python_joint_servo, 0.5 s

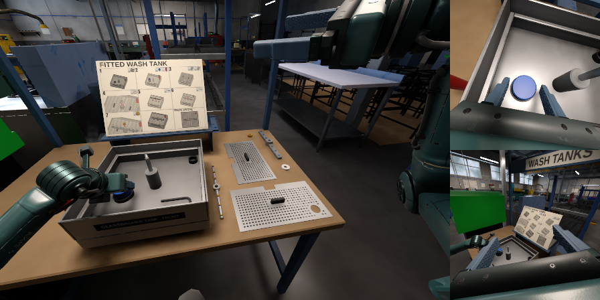R joints 66 44 -7 130 -104 75 9, 411 -152 497, 72 70 -7, 68 -67 28, 110. L joints 35 43 -32 117 -148 87 41, 532 249 106, 64 1 -76, 0 -100 -1, 62. Torso joints 347. Base. Head -10 34. Camera 117 -15 494, 82 -14 -56, -17 -99 0
right.servo_j([1.149, 0.768, -0.124, 2.277, -1.813, 1.307, 0.151])
right.gripper.move(0.110)
left.servo_j([0.609, 0.757, -0.551, 2.044, -2.584, 1.518, 0.708])
left.gripper.move(0.062)
torso.move(0.347)
base.move(0.000, 0.000, 0.000)
head.move(-0.170, 0.596)

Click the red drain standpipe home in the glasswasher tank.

right.servo_j([1.152, 0.767, -0.125, 2.275, -1.812, 1.308, 0.151])
left.servo_j([0.521, 1.018, -0.271, 2.166, -2.280, 1.467, 0.582])
left.gripper.move(0.054)
